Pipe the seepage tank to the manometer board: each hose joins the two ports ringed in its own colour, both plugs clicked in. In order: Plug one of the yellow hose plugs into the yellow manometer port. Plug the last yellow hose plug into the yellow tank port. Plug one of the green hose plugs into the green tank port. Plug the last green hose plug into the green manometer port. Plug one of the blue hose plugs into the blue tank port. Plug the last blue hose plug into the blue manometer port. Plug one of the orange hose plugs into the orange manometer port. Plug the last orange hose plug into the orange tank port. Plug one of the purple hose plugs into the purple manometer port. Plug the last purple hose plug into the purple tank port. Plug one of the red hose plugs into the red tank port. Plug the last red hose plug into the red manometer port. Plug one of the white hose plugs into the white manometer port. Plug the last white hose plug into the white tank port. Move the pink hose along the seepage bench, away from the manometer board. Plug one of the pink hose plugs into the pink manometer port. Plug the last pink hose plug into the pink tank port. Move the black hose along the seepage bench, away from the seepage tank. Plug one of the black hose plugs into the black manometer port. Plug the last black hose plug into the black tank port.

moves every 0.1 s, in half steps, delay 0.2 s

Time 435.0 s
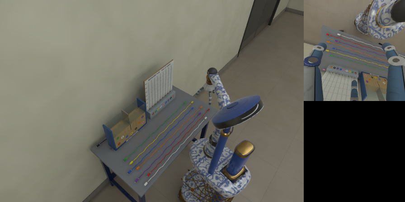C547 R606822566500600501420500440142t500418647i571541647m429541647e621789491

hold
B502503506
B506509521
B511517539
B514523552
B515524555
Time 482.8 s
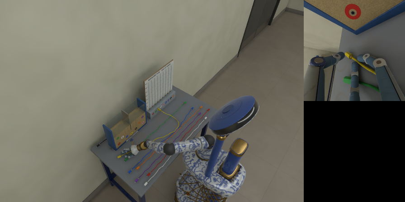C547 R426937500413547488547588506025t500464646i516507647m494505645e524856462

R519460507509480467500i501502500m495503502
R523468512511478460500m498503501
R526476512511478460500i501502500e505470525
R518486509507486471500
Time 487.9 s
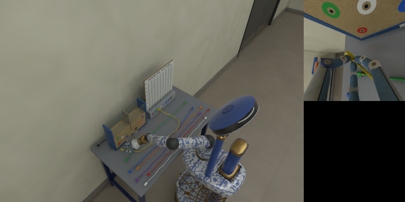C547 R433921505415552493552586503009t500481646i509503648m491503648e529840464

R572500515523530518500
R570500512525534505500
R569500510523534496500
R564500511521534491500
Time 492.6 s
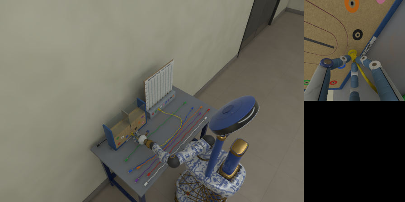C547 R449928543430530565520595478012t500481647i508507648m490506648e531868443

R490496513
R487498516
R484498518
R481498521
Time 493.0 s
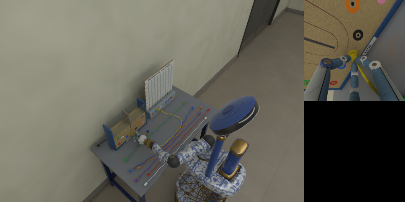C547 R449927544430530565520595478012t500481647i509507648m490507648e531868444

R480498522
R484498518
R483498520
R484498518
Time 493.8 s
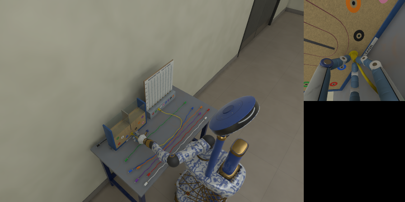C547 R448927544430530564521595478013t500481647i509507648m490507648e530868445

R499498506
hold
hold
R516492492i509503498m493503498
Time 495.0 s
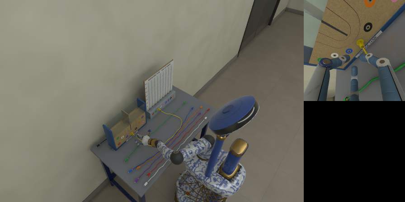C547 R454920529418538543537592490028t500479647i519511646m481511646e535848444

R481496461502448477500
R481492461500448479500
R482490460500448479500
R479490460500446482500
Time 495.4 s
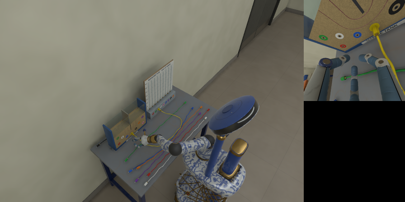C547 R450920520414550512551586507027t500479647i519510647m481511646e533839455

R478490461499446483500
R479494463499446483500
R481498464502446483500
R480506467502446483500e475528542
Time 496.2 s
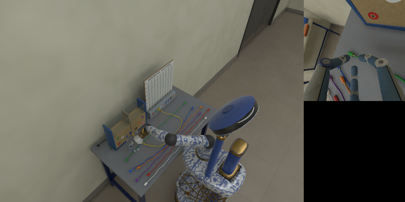C547 R442921503441569458550572548027t500479647i518510647m481511646e527840472

R482526476499468490500
R492516484499482496500
R496506493499494498500
hold
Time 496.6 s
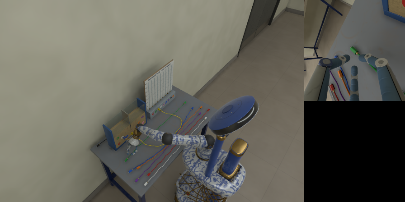C547 R439927497462574445542567561027t500479647i518510647m481511646e521851481

hold
hold
hold
R500500500
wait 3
R490516488
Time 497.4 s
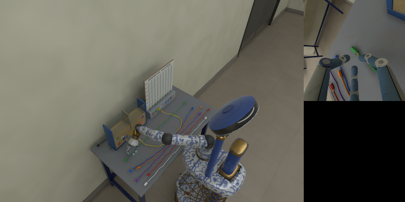C547 R439927497463574444542567561027t500479647i518510647m481511646e521853483

R479532475
R478540474
R482540481
R491534489
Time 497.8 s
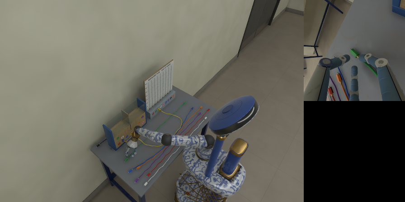C547 R435933493463574444542567562027t500479647i518510647m481511646e520857482

R497526497
R502516499
Ri501503501m500502501
Ri501505501m500504502
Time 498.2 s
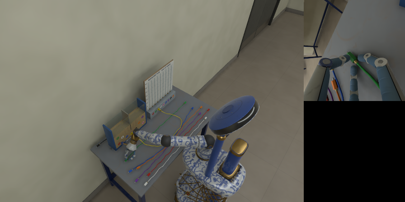C547 R434938492462574444541567561025t500479647i518507646m481508645e519861483

R499506498i501506502m499505503
Rt500502500i490498501m511497501
Ri483495497m517496498
Rm518498497
Ri489498496m521498492
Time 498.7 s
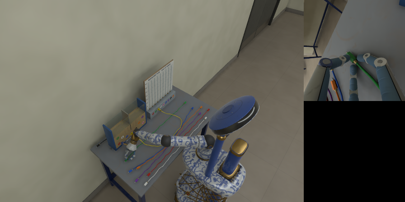C547 R434938492462574444541567561020t500479647i516506646m484506646e519861483

Ri489499496m524498489
Ri488499495m522499489
Rt500501500i487500495
hold
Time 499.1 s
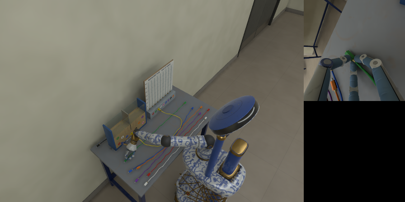C547 R434939491462574444542567561010t500480647i512501646m493501646e519861483

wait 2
R500482500500504500500
R500462500500508500500
R502446499500520500500
R503442503500534500500e522442445
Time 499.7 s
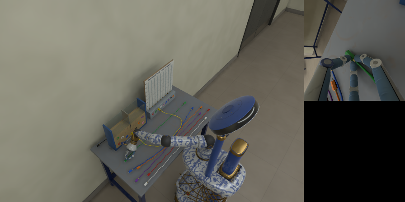C547 R434938491462574445542567561010t500481647i513502647m494502646e519860482

R503444500500542500500
R503448500500544500500
R503450500500544500500
R501450502500544500500i484498493
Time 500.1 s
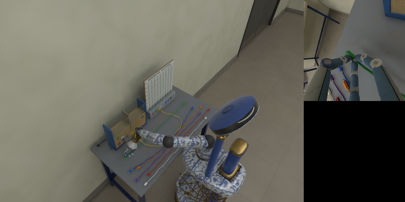C547 R434926492451574454554568550010t500481647i514503647m495503646e523849473

R502452499500542500500
R503450500501542502500
R502450499503544500500
R500450500502544499500
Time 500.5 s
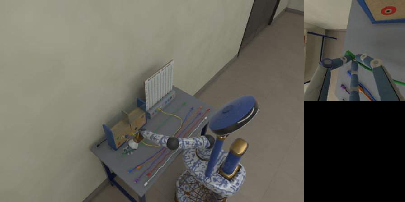C547 R434916492438573472567568530010t500481647i514503647m495503646e530838462

R498452501500542500500e534484453
R501456504498542501500
R502462509500544503500
R504468517500544503500
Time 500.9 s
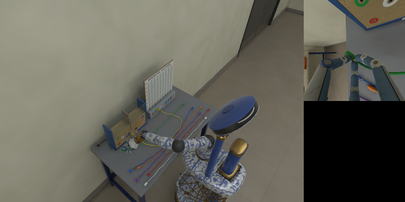C547 R434904494432573495573568504010t500481647i514503647m495503646e540831450

R503478526501544502500
R500486534503544500500
R491496536503542497500
R481506534502544499500
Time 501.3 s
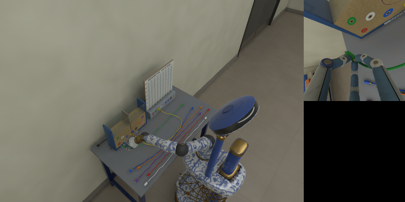C547 R435898499433572517570569480010t500481647i514503647m495503646e543834444

R472518532500544500500
R466524528500542500500
R468522527500534500500
R471516524500524500500
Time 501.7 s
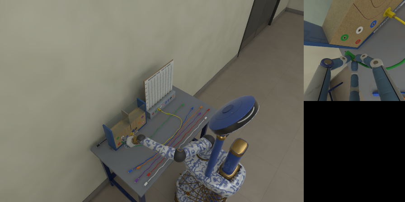C547 R432899505441573535563569463010t500481647i514503647m495503646e538845441

R483508517500512500500
R494504508
hold
R500500500
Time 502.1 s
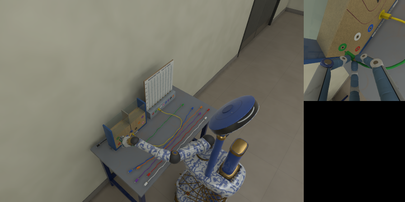C547 R426903511449573545555568452010t500481647i514503647m495503646e531857446

hold
hold
hold
R494498502495508497500
R488496505492514494500
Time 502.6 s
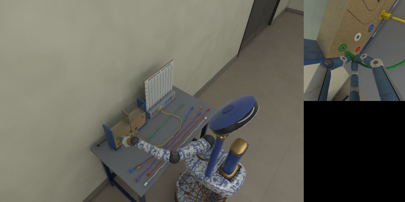C547 R426903511449573545555568452010t500481647i514503647m495503646e531857446

R487496506491516492500
R488496505494514492500
R491498505496510495500
R494500505
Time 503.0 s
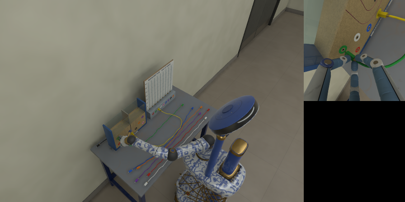C547 R424902512457577546553563443010t500481647i514503647m495503646e528858452

R495500507
R492500506
R492500506
R494500508
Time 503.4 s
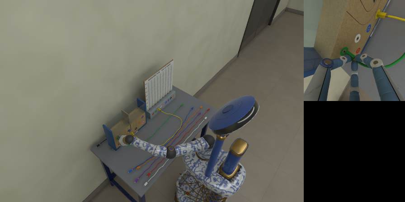C547 R422902513459578547552562441010t500481647i514503647m495503646e525859457

R494498505
R494500505
hold
hold
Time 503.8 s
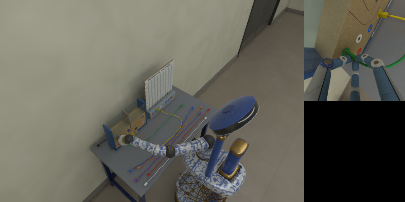C547 R421902514459579546552562441011t500481647i515504648m496506646e524860459

hold
R498500504509498511500
R500500503518498521500
R500500500522500526500
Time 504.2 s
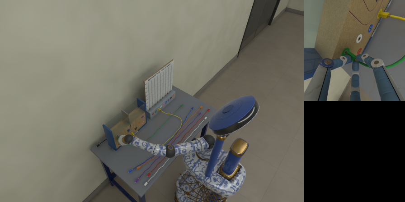C547 R421902514459578547552562441012t500481647i515505648m497506646e524860460

R498500501523500525500
R500500503523500525500
R498502504522500526500
R498502504522500526500
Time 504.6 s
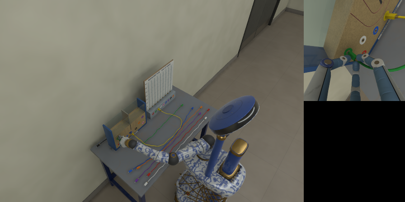C547 R421902514446562557540578452013t500481647i516505648m497507646e529865447

R498500504523500525500
R497500505523500525500
R497500505521500525500
R498500507515500518500
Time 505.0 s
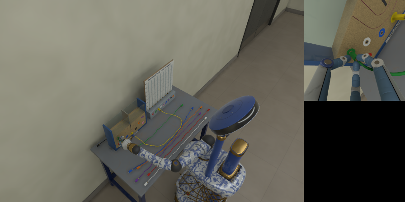C547 R421902513436540566523591467013t500481647i516505648m497507646e535879438

R496500508509500511500
hold
hold
R494498508
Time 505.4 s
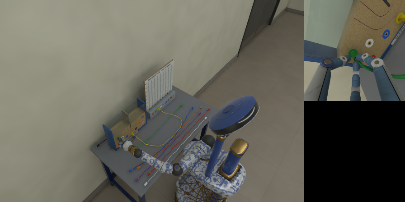C547 R422902513434531568516595473013t500481647i516505648m497507646e537886436

R492498509
hold
R491498511
R489498512
R487500513
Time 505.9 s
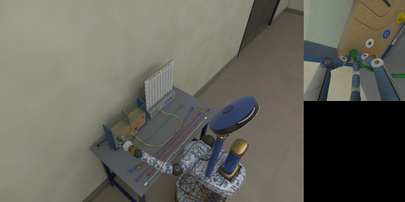C547 R422902513434530568515595473013t500481647i516505648m498507646e537886436

R486500514
R486500514
hold
hold
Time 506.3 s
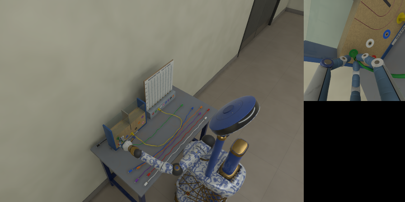C547 R421902513434531569516595473013t500481647i516505648m498507646e537887437

R491500511
R496500508
R498500507
hold
hold
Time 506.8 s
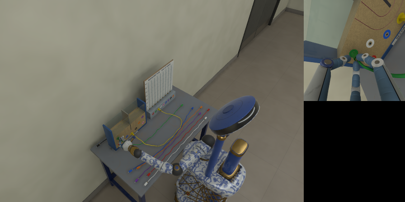C547 R421902513434530568515595473013t500481647i516504648m498507646e537886437

R494502505
R492504506
R489504509
R485502513
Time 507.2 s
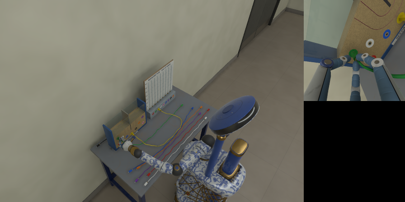C547 R421902513434530568515595473012t500481647i516503648m498506645e537887437

R482502515
R477502519
R477502522
R480500519
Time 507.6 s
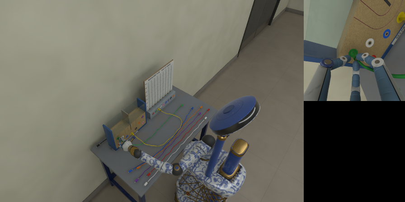C547 R420902514434530569515595473013t500481647i517504648m499506645e537888438

hold
R481502518
R487502513
R495502509
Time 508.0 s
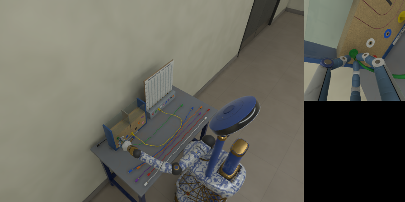C547 R420903514435531569515595473013t500481647i517504647m499507645e536888439

R496502508
R497500505
hold
hold
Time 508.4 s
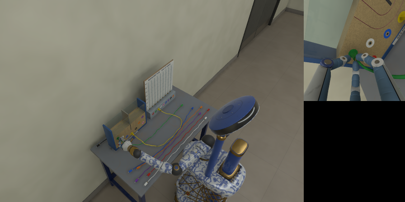C547 R420903514434530569515595473012t500481647i516503647m498506645e536888438

R512492495t500499500i502506499m483505501
R529484481t500497500i504508499m478507501
R551466473498502501500i504509498m478507500
R565454487496508501500i503505500m491503501
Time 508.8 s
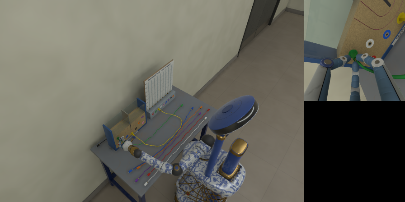C547 R422902513434530569515595473015t500481647i515506647m492507645e537887437

R575468534487516500500i500501501m501500501
R583488577480522501500
R586498597480526501500i499499500m504499500
R589500603483528501500
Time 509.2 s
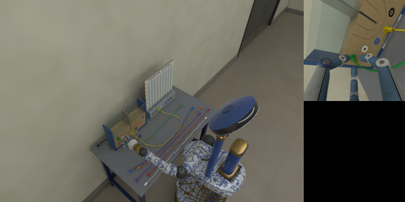C547 R436896515438534571512593466030t500478647i519512647m479512647e544880428

R589500603483530501500
R588500606483530501500
R587498604483530501500
R589500603484530500500
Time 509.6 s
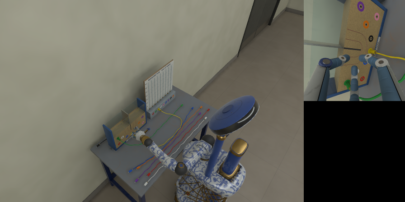C547 R455896536452543577503588452027t500478647i518511647m481511647e542868429

R590500602487530500500
R589500600489530499500
R589500597490530498500
R592500598489530496500e465494555
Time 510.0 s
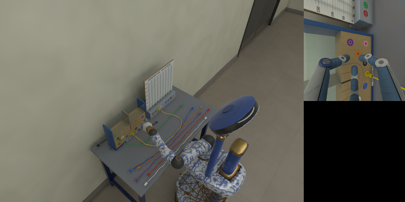C547 R475897558469551580491582444027t500478647i518511647m481511647e537859437

R593500599491530495500e463496565
R591500596493530495500
R592502598492532496500
R592502595491530495500
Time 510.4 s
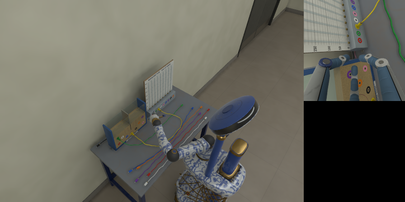C547 R495897579487558581480578441027t500478647i518511647m481511647e530856449

R596500597491530495500
R597500594489528493500
R597500591489528493500
R597500591489528493500
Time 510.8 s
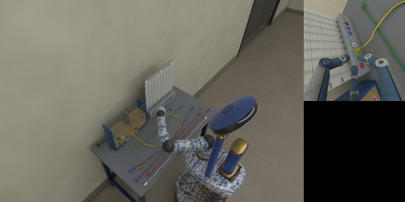C547 R516898599507564577470575441027t500478647i518511646m481511647e523855468

R597502591489528491500
R597506591489528491500
R590524583489526493500
R581548573488526495500
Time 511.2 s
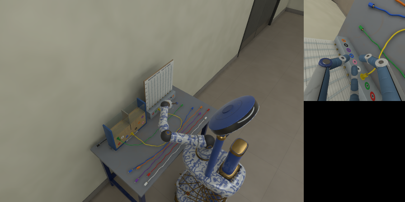C547 R537898618526569568462572442027t500478647i518511646m481511647e520856491

R560572554489522496500
R539584535492516496500
R528580524494512499500
R525572521494510499500
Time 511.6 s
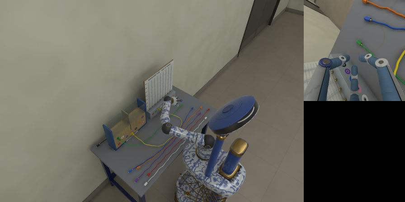C547 R553910632540573555454568443027t500478647i518511646m481511647e523863514

R522556520497506500500
R517540517
R509520511500500500500
R503506503
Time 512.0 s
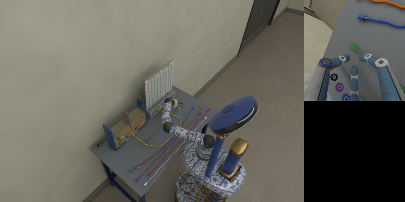C547 R558924636544574550451567444027t500478647i518511646m481511647e525871523

R500502500
R500500500
hold
hold
hold
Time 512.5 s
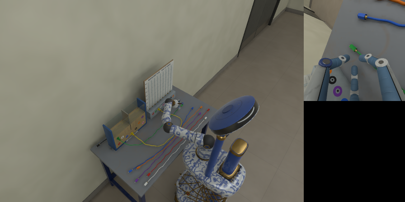C547 R559926637544574551451567444027t500478647i518511646m481511647e526873524

R515512511
R528526524
R533534530498498501500
R532532528500496500500
R525532521
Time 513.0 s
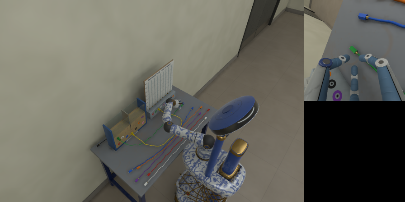C547 R562928640544574550451567444027t500478647i518511646m481511647e527874527

R514534514
R508530506
R504524502
R500514500
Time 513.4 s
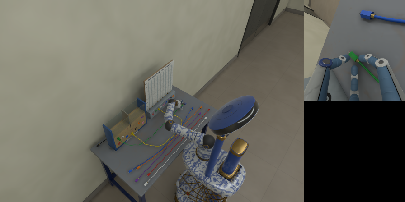C547 R567936645544574551452567443027t500478647i518511646m481511647e530878532

Ri501502501
Ri501504502
Ri502505502m498505502
Rt500502500i490497501m510497501
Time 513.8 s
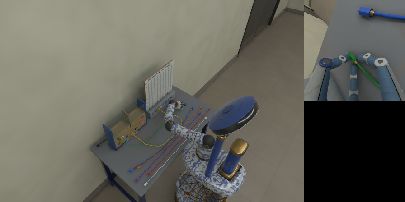C547 R567938645543574552452567444023t500478647i517507645m483507645e531879533

Ri483496498m517494497
Rt500502500i486497498m514496497
Ri494502500m507500499
Ri495505500m507502499
Ri496505500
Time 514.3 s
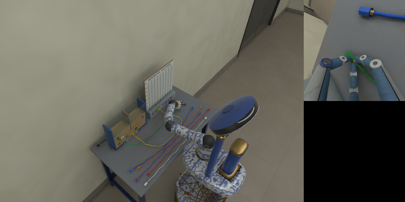C547 R567938645543574551452567443011t500480647i510503646m490503646e531879533

Ri496505500m506502498
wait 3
R497486497498496501500
R495466494498492501500
R487444482501482502500i494501499m507499498
R480436470501472502500i491498497m509497497
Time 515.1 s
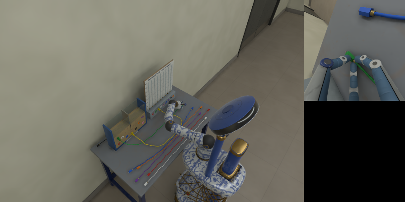C547 R567937645543574552453567443012t500481647i510505648m490505647e530878532

R471438459501466502500i488496496m511495496e481412446
R466448453501460502500i487496496m513495496e489402444
R459464445500458500500i486497496m512497496e498400442
R456480438499458498500e508402447
